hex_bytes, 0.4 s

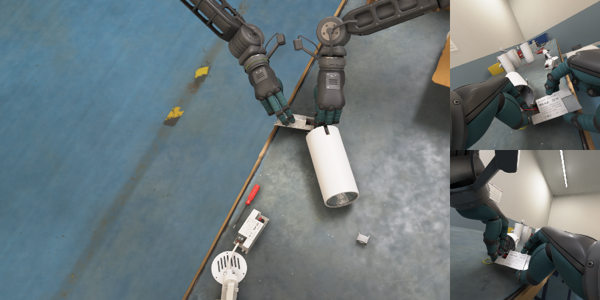R 56 1317 831, 45 67 -59, -3 -65 -76, 34, tips 15 22 124, 23 72 125, 6 71 125, -10 43 56. L 130 1323 809, -15 94 -30, -6 29 95, 3, tips 15 -34 124, 16 -60 126, 6 -44 74, -10 -40 66. Base. Camera 1352, -7 87 49, 100 8 0

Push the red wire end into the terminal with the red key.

800800800800800800CD38008008008008008008008008008008008007E77F17ED800800800F89800800800800800800800800800800800800800800800
